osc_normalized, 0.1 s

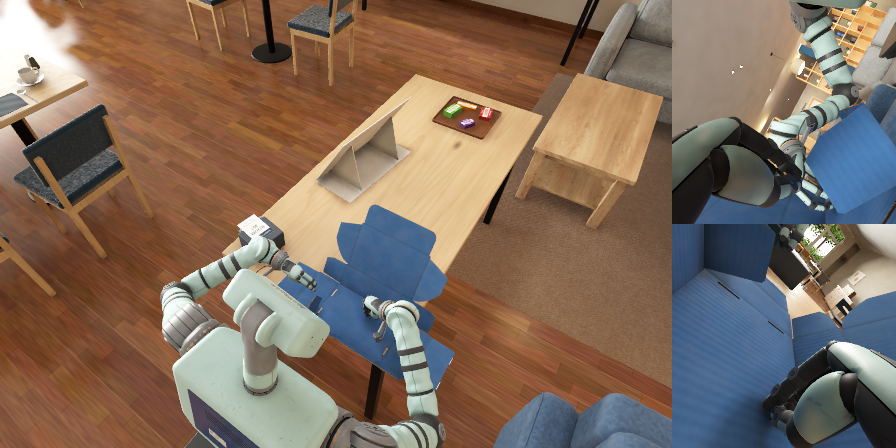R 495 -12 13, 7 16 -98, 37 91 18, 0, tips 10 35 100, 18 38 104, 3 41 104. L 432 160 96, 19 -71 -67, 17 70 -69, 0, tips 13 -39 103, 18 -47 106, 4 -39 104. Base. Camera -91 -295 1195, 54 37 -76, 57 -82 -1

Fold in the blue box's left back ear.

[0.000, 0.000, 0.000, 0.000, 0.000, 0.000, 1.00, 0.006, -0.002, 0.001, 0.000, 0.000, 0.000, 0.000, 0.000, 0.000, 0.045, 0.081, 0.008, -0.002, 0.097, 0.053, 1.00, 0.000, 0.000, 0.000, 0.000, 0.000, 0.000, 0.000, 0.000, 0.000, 0.000, 0.000, 0.000]
